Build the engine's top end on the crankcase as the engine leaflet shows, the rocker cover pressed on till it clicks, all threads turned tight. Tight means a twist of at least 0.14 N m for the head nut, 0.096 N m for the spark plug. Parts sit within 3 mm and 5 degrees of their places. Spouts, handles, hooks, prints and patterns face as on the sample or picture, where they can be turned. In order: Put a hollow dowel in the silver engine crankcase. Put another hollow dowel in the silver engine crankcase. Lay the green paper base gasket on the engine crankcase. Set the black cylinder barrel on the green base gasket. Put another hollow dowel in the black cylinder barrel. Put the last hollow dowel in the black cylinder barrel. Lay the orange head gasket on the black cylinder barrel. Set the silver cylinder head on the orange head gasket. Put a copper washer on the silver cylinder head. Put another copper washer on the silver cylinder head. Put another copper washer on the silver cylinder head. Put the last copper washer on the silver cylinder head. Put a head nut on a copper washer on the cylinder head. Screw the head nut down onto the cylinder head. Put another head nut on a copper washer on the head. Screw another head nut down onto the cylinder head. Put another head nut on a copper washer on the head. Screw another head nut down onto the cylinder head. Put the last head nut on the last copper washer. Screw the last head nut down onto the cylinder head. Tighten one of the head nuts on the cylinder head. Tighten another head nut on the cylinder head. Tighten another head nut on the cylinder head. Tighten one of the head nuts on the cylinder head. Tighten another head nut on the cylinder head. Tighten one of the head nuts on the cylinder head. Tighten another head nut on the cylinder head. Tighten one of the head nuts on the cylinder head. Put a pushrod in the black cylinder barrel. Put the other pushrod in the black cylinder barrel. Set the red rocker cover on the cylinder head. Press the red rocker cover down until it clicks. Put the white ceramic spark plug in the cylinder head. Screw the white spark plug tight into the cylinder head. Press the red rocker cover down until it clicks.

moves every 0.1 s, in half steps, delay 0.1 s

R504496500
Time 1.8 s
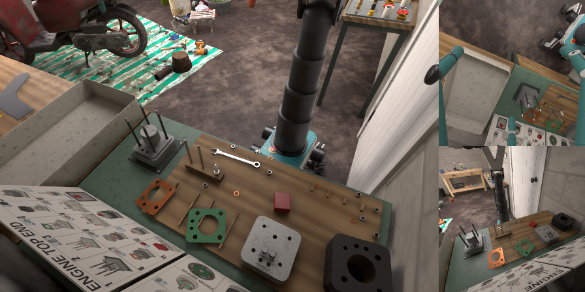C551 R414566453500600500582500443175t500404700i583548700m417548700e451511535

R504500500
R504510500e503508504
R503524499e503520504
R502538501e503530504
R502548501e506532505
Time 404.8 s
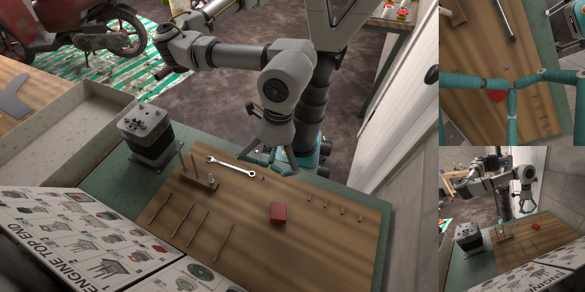C551 R521638337500600499598501517006t500491665i508505666m492505666e463581405

R416464549500486500500t500499503i501500502m499501502
R418464550500486500500t500499501i499499500m501499500
R418466550502486501500t500499501i502501501m498501501
R418468550502486501500
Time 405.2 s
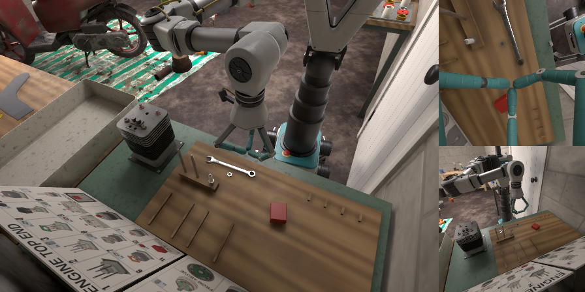C551 R507633345500600499597500525005t500490667i507504667m493504667e454577417

R438476537
R466486523500494500500
hold
hold
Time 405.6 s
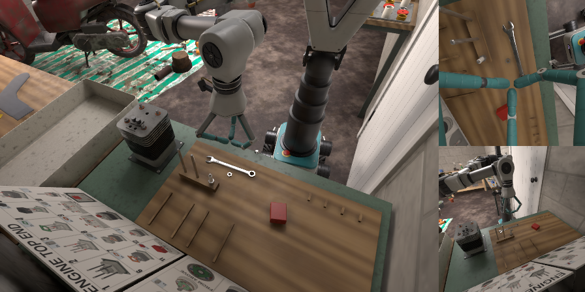C551 R497630351500600499595500531008t500490667i509505667m491505667e449574427

hold
R502498501500502500500t500499500m499500500
R502502501500512500500t500493500i506503500m494503500
R503508499500526500500i506504500
R501512498500538500500i505503500
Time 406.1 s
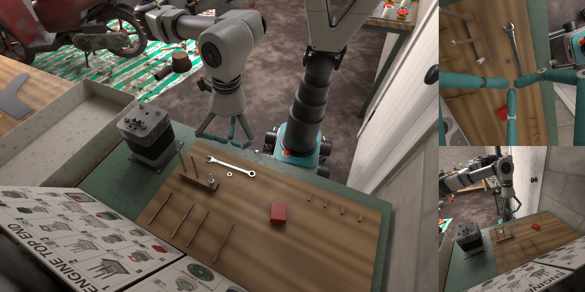C551 R497630351500600499596500529011t500488667i510506667m490506667e449574428

R501514498500546500500m498501500
R501516498500550500500
R501516498500552500500
R501516498500552500500
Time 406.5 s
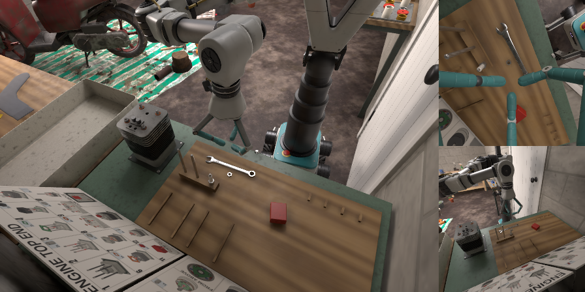C551 R497632351500600500600500506022t500483667i515509667m485508667e449575428

R499516497500552500500
R499516497500550500500
R499516497500550500500
R501516498500550500500
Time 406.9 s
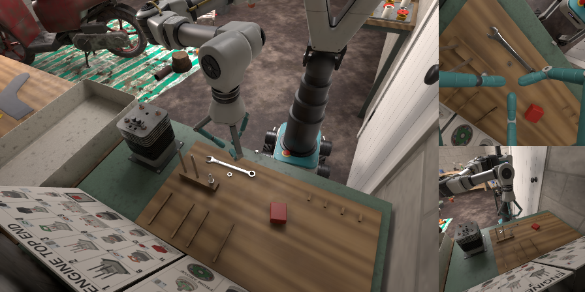C551 R496635350500600500597500477022t500483667i515509667m485508667e450577428

R501516498500552500500
R501518498500552500500
R501518498500550500500
R501520498500550500500
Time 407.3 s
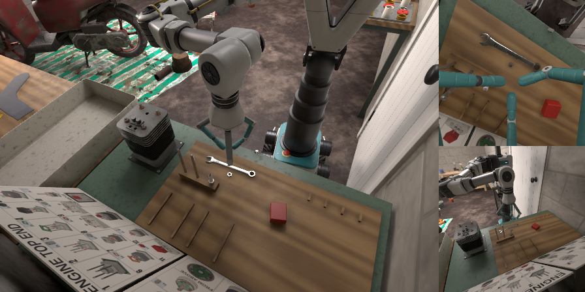C551 R496638349500600500587500450022t500483667i515509667m485508667e450579428

R501522498500550500500e500506504
R501526498500550500500
R499534497500550500500
R500550500500544500500
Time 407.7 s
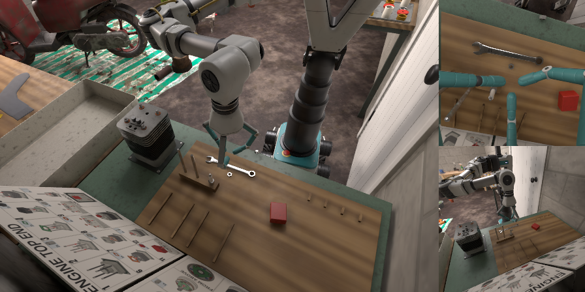C551 R496642349500600500570500428022t500483667i515509667m485508667e450581428

R501566498500538500500
R501570498499524502500
R502564501
R504544502
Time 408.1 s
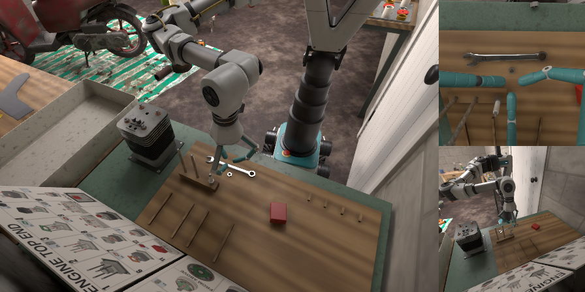C551 R495652348500600500552500415022t500483667i515509667m485508667e451585429

hold
hold
hold
hold
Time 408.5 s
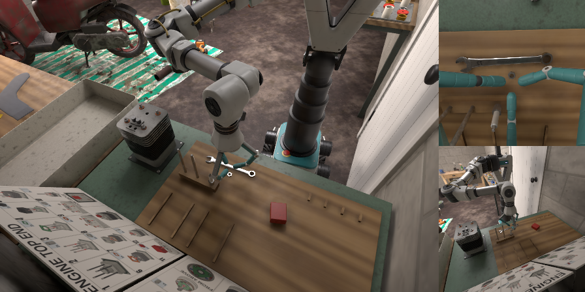C551 R495658349500600500550500414022t500483667i515509667m485508667e452587429

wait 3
R502496501
hold
hold
R502512501
R502528501
R504546502
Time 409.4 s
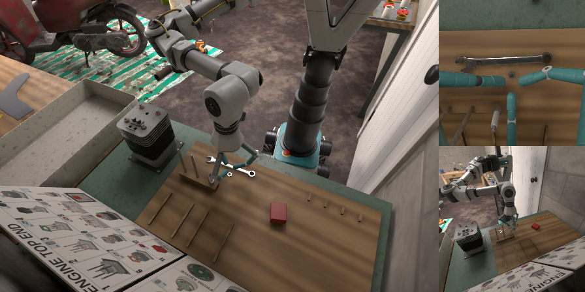C551 R495659348500600500550500414022t500483667i515509667m485508667e452588429

R504552502
R504548502
R502536501500502500500
R502520501
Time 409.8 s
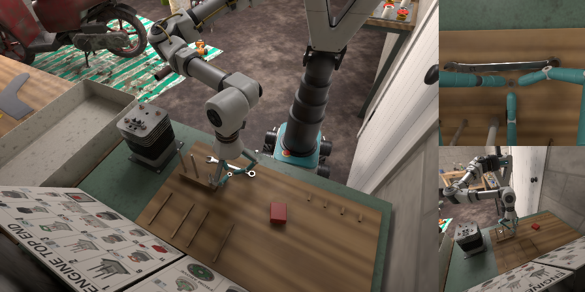C551 R495667349500600500550500414022t500483667i515509667m485508667e453591430

hold
hold
hold
Rt500504501i496498500m504498500
hold
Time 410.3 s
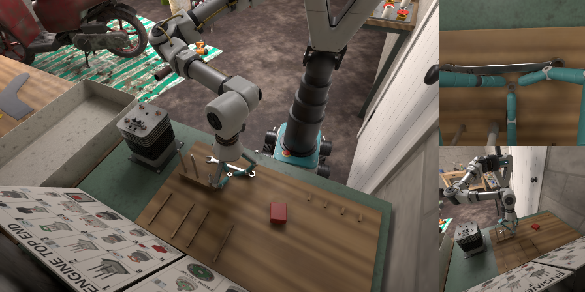C551 R495669349500600500550500413022t500483667i515509667m485508667e453592430

Rt500504501i496498500m504498500
Rt500500501i499499500m501500500
Rt500502499i497498498m504498498
Rt500502499i496498498
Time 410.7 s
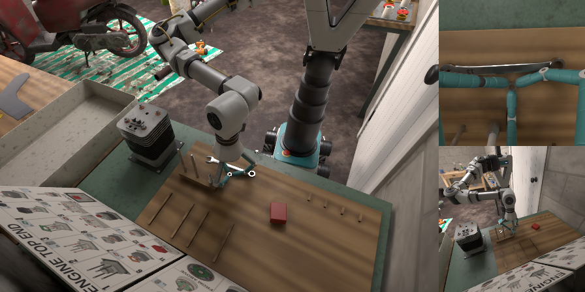C551 R495669349500600500550500413013t500488667i511507667m489506667e453592430

Rt500503499
hold
hold
R502494501
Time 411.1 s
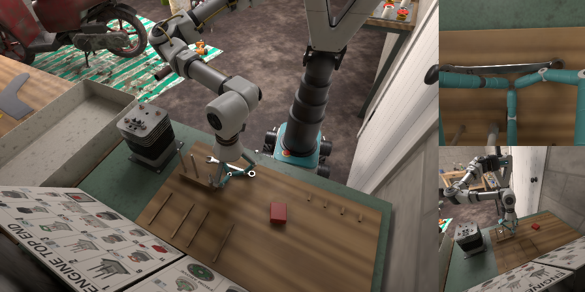C551 R495669349500600500550500413010t500489666i510506666m490506666e453592430

R502490501i498498499
R502484501
R502480501
R502480501
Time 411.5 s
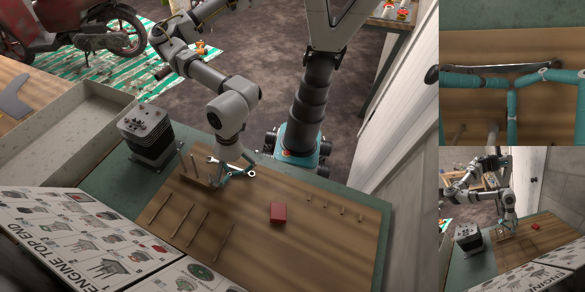C551 R495668349500600500550500413010t500489666i510505667m490506666e453592430

R502480501t500502500i497499500m502499500
Ri498499500m502499500
Rt500499502i501501502m499501502
Rm498501502
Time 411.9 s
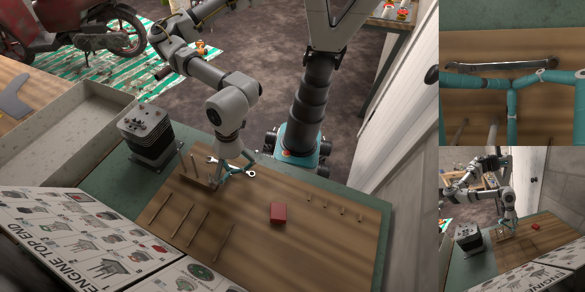C551 R495665348500600500550500413003t500492666i506504666m493504666e453591430

hold
hold
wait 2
Rt500495500i505503500m495503500
Rt500493500i507504500m494504500
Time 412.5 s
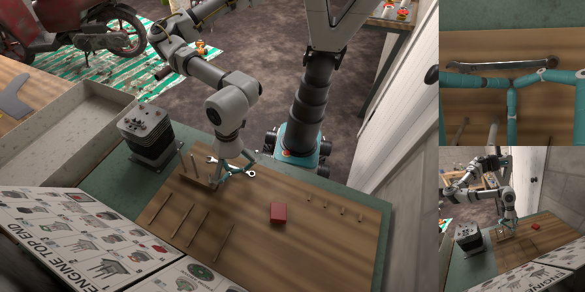C551 R495665349500600500550500413008t500490668i508505668m491505667e453591430

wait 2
Rm499500500
hold
R502500501
R502506501500498500500
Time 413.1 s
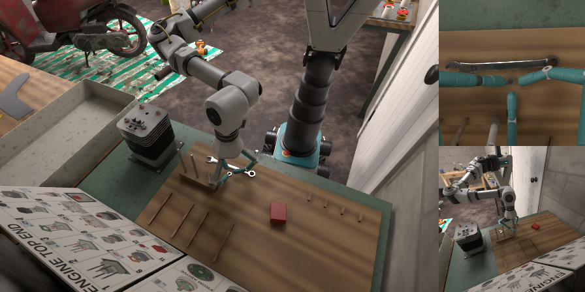C551 R495665349500600500550500413022t500483668i515509668m485509667e453591430

R501514503500496500500
R503518504500494500500
R503516504
hold
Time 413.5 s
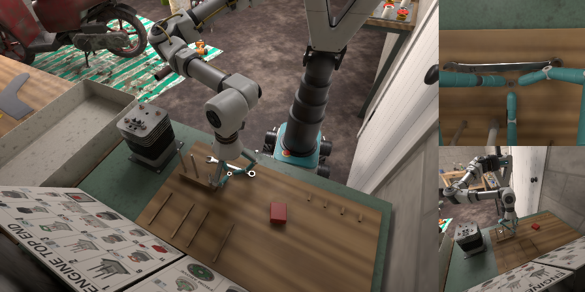C551 R495667349500600500552500414022t500483668i515509668m485509667e453591430

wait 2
Rt500501500i499500500m501500500
Rt500503498i496498498m504498498
Rt500504498
Ri496498498m504498498
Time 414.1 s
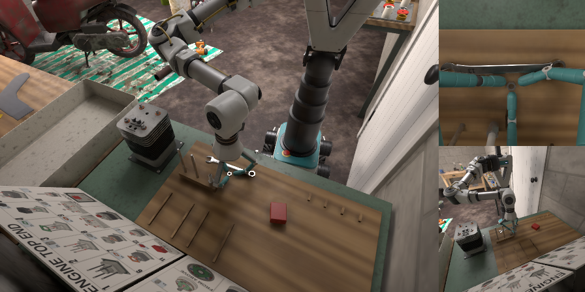C551 R495668349500600500552500415020t500484667i514508667m486508667e453592430

Rt500502499m502498499
Rt500499501i501500501m499500501
R504496497t500501500i498499500m502499500
R508498493t500499501i500500501m500500501
